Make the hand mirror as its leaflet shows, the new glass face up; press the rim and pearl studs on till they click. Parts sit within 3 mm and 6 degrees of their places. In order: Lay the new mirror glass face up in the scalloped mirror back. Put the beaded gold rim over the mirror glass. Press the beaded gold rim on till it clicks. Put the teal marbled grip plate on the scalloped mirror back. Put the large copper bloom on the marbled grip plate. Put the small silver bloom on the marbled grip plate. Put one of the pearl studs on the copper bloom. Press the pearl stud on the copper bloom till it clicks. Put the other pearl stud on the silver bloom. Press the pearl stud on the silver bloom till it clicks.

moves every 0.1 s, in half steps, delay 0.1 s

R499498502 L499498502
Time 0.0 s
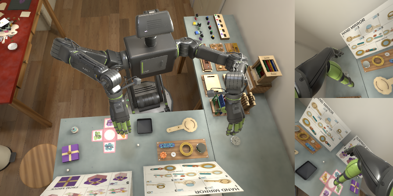C565 R479706315500600499527499404096t515488623i521606624m504606625r487607622l472604602e411667383 L592707312500600500474500597096t515512623i521394624m504394625r487393622l472396602e621700390

R496506501
R489518501
R479528500502502501500
R467532499
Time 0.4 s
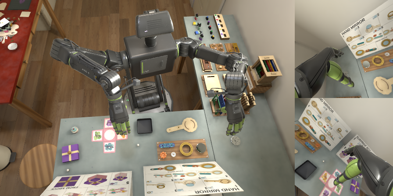C565 R478709314500600500526500404096t515488623i521606624m504606625r487607622l472604602e410668383 L592707312500600500474500597096t515512623i521394624m504394625r487393622l472396602e621700390

R457514498500504500500
R449482496
R443464496500504500500
R438466497500504500500
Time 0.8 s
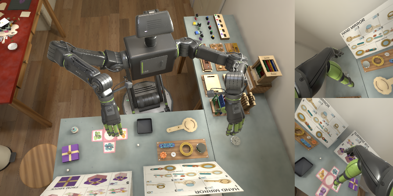C565 R468710313500600500524500403096t515488623i521606624m504606625r487607622l472604602e404673385 L592707312500600500474500597096t515512623i521394624m504394625r487393622l472396602e621700390

R443480496
R451490497499502502500
R463496498
R477496500500502500500
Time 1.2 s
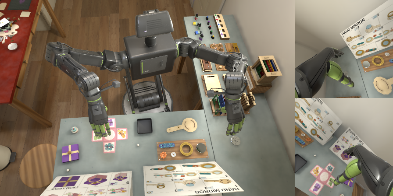C565 R456706312500600500522500402096t515488623i521606624m504606625r487607622l472604602e398678387 L592707312500600500474500597096t515512623i521394624m504394625r487393622l472396602e621700390

R489498503
hold
hold
hold
hold
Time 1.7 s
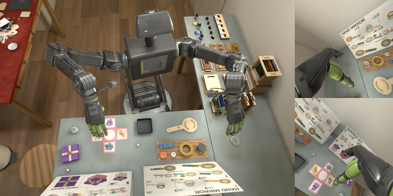C565 R453706312500600500521500402096t515488623i521606624m504606625r487607622l472604602e397680388 L592707312500600500474500597096t515512623i521394624m504394625r487393622l472396602e621700390

hold
R501496504
R501494504
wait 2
R501498502
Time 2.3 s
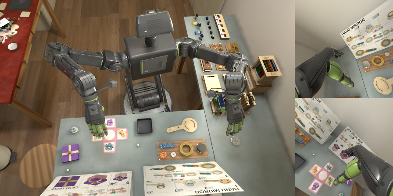C565 R453706312500600500521500402096t515488623i521606624m504606625r487607622l472604602e397679388 L592707312500600500474500597096t515512623i521394624m504394625r487393622l472396602e621700390

R501494502 L501494502
R501482502e500484500 L501482502e500484500
R501466502e500468500 L501464504e502466501
R501452502e500456500 L501452504e500456500
R501444504e504452501 L501446502e496452499
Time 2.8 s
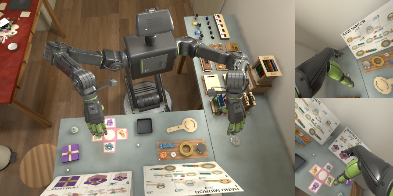C565 R454702312500600500521500402096t515488623i521606624m504606625r487607622l472604602e397676388 L592703312500600500474500597096t515512623i521394624m504394625r487393622l472396602e621696390

R501448504e502456501 L501450502e496456499
R501458502e500460500 L501458504e500460500
R499460502e498460499 L501458502e500460500
R499456502e500458500 L501456502e500458500
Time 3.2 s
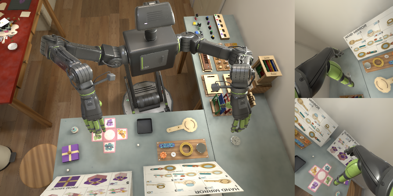C565 R454692312500600500521500402096t515488623i521606624m504606625r487607622l472604602e397666388 L592693312500600500474500597096t515512623i521394624m504394625r487393622l472396602e621686389

R501456504e500460500 L499456502e500458500
R501460504e500460500 L501460504e502460501
R501468502e496464499 L501468504e504466501
R501482502e497478497 L501484502e504480501
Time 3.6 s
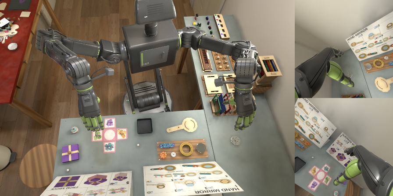C565 R454683312500600500521500402096t515488623i521606624m504606625r487607622l472604602e397657388 L592684312500600500474500597096t515512623i521394624m504394625r487393622l472396602e621677389

hold
hold
hold
hold
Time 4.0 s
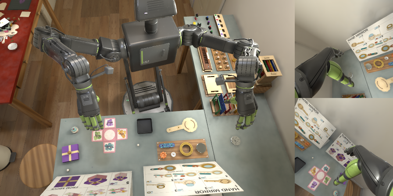C565 R454681312500600500521500402096t515488623i521606624m504606625r487607622l472604602e397655388 L592682312500600500474500597096t515512623i521394624m504394625r487393622l472396602e621675390

hold
hold
Li501500500m501500500r500516501l500505502
Li502500500r500543492l502529507
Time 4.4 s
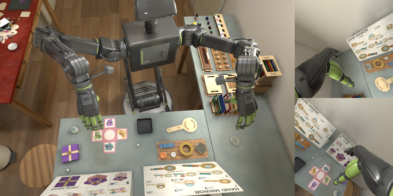C565 R454681312500600500521500402096t515488623i521606624m504606625r487607622l472604602e397655388 L592682312500600500474500597096t515512623i521394624m504394625r487394622l472396602e621675390

Li502500500m502500500r502562465l506558491
Lr503547448l507558463
Ll505531455
Ll501507471
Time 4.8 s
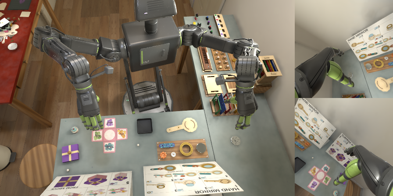C565 R454681312500600500521500402096t515488623i521606624m504606625r487607622l472604602e397655388 L592682312500600500474500597096t515512623i523394624m506394625r490460579l479461582e621675390

Ll500499488
Lt500497501i501504501m500504500r500499496l500500494
L500510500t500488501i501515501m500512500
L499524498i500514501m500512500
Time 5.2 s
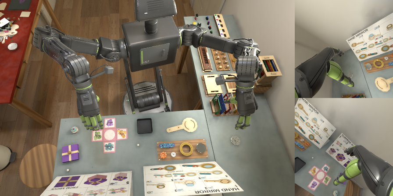C565 R454681312500600500521500402096t515488623i521606624m504606625r487607622l472604602e397655388 L592682312500600500474500597096t515511624i524398625m506396625r490460568l479461560e621675390

L499548496500502500500t500490500i500506500m500506500r500500499
L498568493500506500500t500489501i500503500m500505500r500500498
L498588493500506500500t500497500i500501500m500502500r500500499
L496596491500506500500t500488500i500505500m500506500
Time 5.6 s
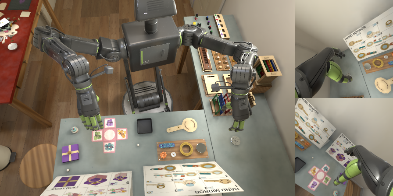C565 R454681312500600500521500402096t515488623i521606624m504606625r487607622l472604602e397655388 L592694310500600500477500597072t515495625i524409626m506407625r490460566l479461559e624681390

L493600488500506500500t500502500i500500499m500502500r500500501e515546506
L492602485500506500500t500503500i500499500
L491600481500506500500
L490596476498506499500
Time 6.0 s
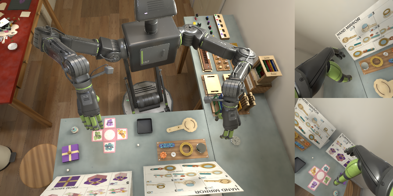C565 R454681312500600500521500402096t515488623i521606624m504606625r487607622l472604602e397655388 L590719306500600501482499598071t515496625i524409625m506410625r490460566l479461559e627694390

L488600476498508499500
L488598478499508502500
L489598478500506500500e493542494
L491598479498506499500e490538491
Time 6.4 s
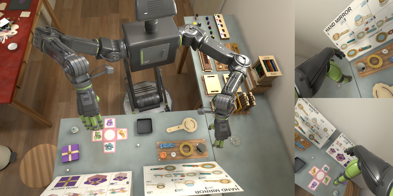C565 R454681312500600500521500402096t515488623i521606624m504606625r487607622l472604602e397655388 L587739301500600501486499599072t515496625i524409626m506410625r490460566l479461559e626702389

L491596481498506499500
L492590483500506500500
L493578490
L497568495498504499500
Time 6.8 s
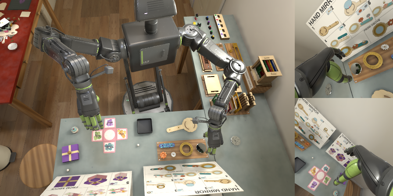C565 R454681312500600500521500402096t515488623i521606624m504606625r487607622l472604602e397655388 L585759296500600501491499600072t515496625i524409626m506410625r490460566l479461559e623711387

L501554498498504501500
L500542500
L499528502
L501518502
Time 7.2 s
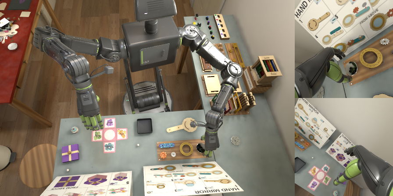C565 R454681312500600500521500402096t515488623i521606624m504606625r487607622l472604602e397655388 L585771295500600500493500600072t515496625i524409626m506410625r490460566l479461559e622717387

L501508502
hold
hold
hold
L501498502
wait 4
L501496502
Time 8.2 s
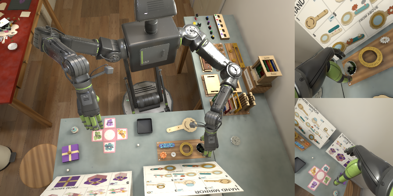C565 R454681312500600500521500402096t515488623i521606624m504606625r487607622l472604602e397655388 L585773296500600500493500600072t515496625i524409626m506410625r490460566l479461559e622719387

L501496504
L501496504
hold
hold
L501510502
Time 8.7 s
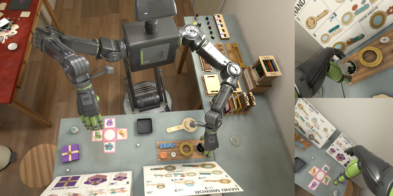C565 R454681312500600500521500402096t515488623i521606624m504606625r487607622l472604602e397655388 L585773296500600500492500600072t515496625i524409626m506410625r490460566l479461559e622719387

L501522504
L501530504e496508499
L501532502
L501524502
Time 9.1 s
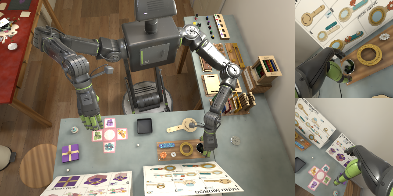C565 R454681312500600500521500402096t515488623i521606624m504606625r487607622l472604602e397655388 L585779296500600500493500600072t515496625i524409626m506410625r490460566l479461559e621721388

L499516502
hold
hold
hold
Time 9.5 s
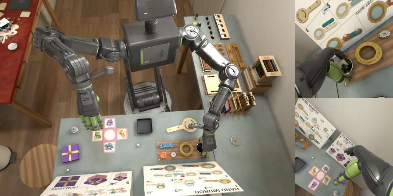C565 R454681312500600500521500402096t515488623i521606624m504606625r487607622l472604602e397655388 L585781296500600500492500600072t515496625i524409626m506410625r490460566l479461559e621722387

L501498502
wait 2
Lt500497500i500504500m500505500
hold
Lt500497500i500504500m500505500
Lt500497500i500504500m500505500
Lt500497500i500504500m500505500
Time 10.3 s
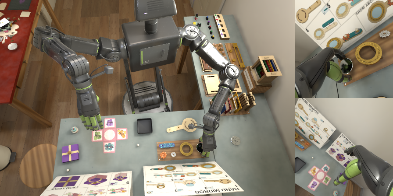C565 R454681312500600500521500402096t515488623i521606624m504606625r487607622l472604602e397655388 L585781296500600500492500600065t515494625i524413626m506415625r490460566l479461559e621722388

Lt500497500i500504500m500505500
Lt500497500i500504500m500505500
Lt500496500i500505500m500505500
Li500505500m500502500
